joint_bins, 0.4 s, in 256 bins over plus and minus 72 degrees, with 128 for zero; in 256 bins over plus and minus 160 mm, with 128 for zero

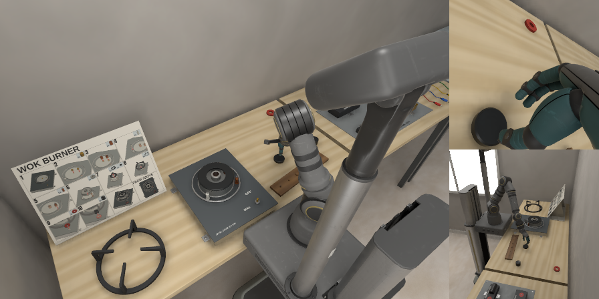R joints -32 25 -59 135 -56 -6 84, 407 -186 64, 1 -1 -100, 71 -70 2, 39, tips 13 13 105, 20 65 105, 6 65 105. Torso joints 578. Base. Camera -193 494 938, 59 -39 -71, -55 -83 -1

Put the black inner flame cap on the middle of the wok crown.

124 153 125 128 140 109 133 192 128 121 128 128 134 128 128 134 128 128 128 128 128
